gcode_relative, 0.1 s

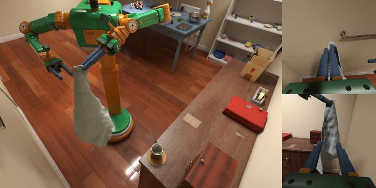R 365 -118 1109, 71 71 1, 71 -71 0, 40. L 490 34 1253, 65 -66 -37, -71 -70 1, 3. Camera 908 200 1554, -69 6 -72, 4 100 5

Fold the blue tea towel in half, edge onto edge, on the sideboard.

T2 G91 G1 X0.0 Y0.0 Z0.0 A0.0 B0.0 C0.0 S3.1
